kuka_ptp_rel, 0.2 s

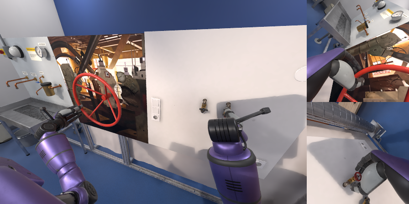R joints 31 -8 -31 121 -39 -105 172, 804 -182 1171, 100 0 0, 0 -53 -85, 64, tips 26 36 217, 37 126 219, 7 126 219, -22 125 213, -48 129 192. L joints 25 9 64 102 37 -58 61, 703 973 1053, 99 -13 5, -14 -92 36, 40, tips 27 -51 217, 37 -116 219, 7 -117 219, -22 -116 213, -49 -119 192. Torso joints 492. Camera 131 34 1558, 82 33 -47, 37 -93 -1

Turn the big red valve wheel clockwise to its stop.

R: PTP_REL {A1 0.15, A2 0.74, A3 -0.94, A4 0.14, A5 -0.21, A6 -0.74, A7 -0.08}
R: GRIP(61.2)
L: PTP_REL {A1 0.20, A2 0.02, A3 -0.16, A4 -0.13, A5 -0.22, A6 0.08, A7 0.06}
L: GRIP(34.4)
L: SET_thumb({thumb_x -0.1, thumb_y -5.6, thumb_z -0.8})
L: SET_index({index_x 0.0, index_y 3.6, index_z -0.4})
L: SET_middle({middle_x 0.0, middle_y 3.8, middle_z -0.4})
L: SET_ring({ring_x 0.0, ring_y 5.6, ring_z 0.0})
L: SET_little({little_x -0.1, little_y 6.5, little_z 0.0})
